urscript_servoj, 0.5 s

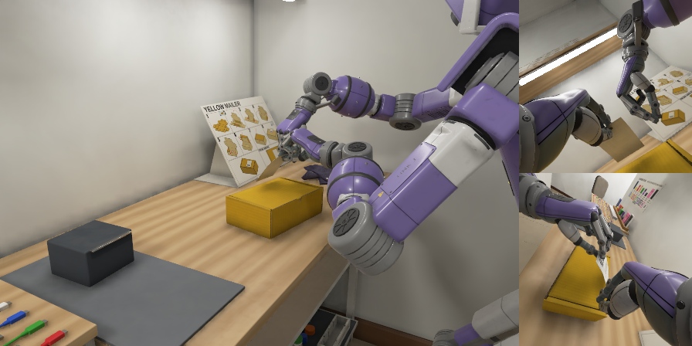R joints 90 36 -51 88 79 -78 -24, 571 -108 926, -2 -4 -100, 43 90 -5, 0, tips 16 43 122, 25 51 126, 6 50 125, -10 41 60. L joints 62 28 -64 121 -40 -63 73, 549 -8 955, 80 -16 -58, -57 11 -81, 0, tips 15 -42 123, 23 -53 125, 7 -53 124, -10 -42 56. Torso joints 397. Base. Camera 84 930 1214, 48 -83 -28, -86 -50 0
servoj([1.5709, 0.6235, -0.8845, 1.5294, 1.3752, -1.3527, -0.4209]) # right
rq_move(255) # right
set_thumb([0.016, 0.043, 0.122]) # right
set_index([0.025, 0.051, 0.126]) # right
set_middle([0.006, 0.050, 0.125]) # right
set_ring([-0.010, 0.041, 0.060]) # right
servoj([1.0754, 0.4855, -1.1176, 2.1058, -0.7018, -1.1046, 1.2726]) # left
rq_move(255) # left
set_thumb([0.015, -0.042, 0.123]) # left
set_index([0.023, -0.053, 0.125]) # left
set_middle([0.007, -0.053, 0.124]) # left
set_ring([-0.010, -0.042, 0.056]) # left
set_torso([0.397])
set_base([0.000, 0.000, 0.0000])

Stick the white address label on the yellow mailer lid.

servoj([1.5718, 0.6084, -0.8902, 1.5212, 1.3647, -1.3474, -0.4145]) # right
set_thumb([0.016, 0.044, 0.122]) # right
set_index([0.024, 0.049, 0.125]) # right
set_middle([0.006, 0.048, 0.124]) # right
set_ring([-0.010, 0.040, 0.060]) # right
servoj([0.9974, 0.4974, -1.1311, 2.0570, -0.8123, -1.0424, 1.3539]) # left
rq_move(254) # left
set_thumb([0.016, -0.051, 0.120]) # left
set_index([0.022, -0.048, 0.123]) # left
set_middle([0.006, -0.047, 0.121]) # left
set_base([0.000, 0.000, 0.0001])
